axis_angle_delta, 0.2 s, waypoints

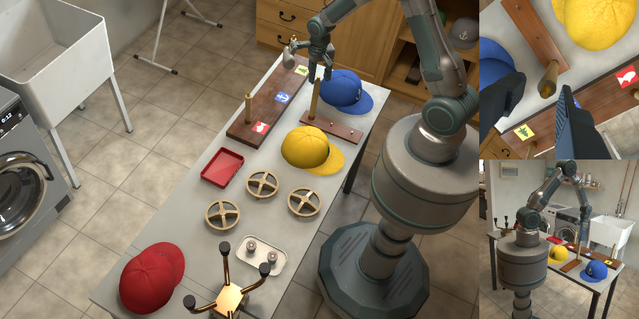R 533 -36 230, -1 0 -100, 59 81 -1, 44. Base. Camera -143 1102 1422, 41 -44 -80, -73 -68 0

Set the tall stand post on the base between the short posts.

position: -0.1 -0.1 -5.6; rotation: 0.90 0.42 0.07 0.4
base: 0.0 0.0 0.0
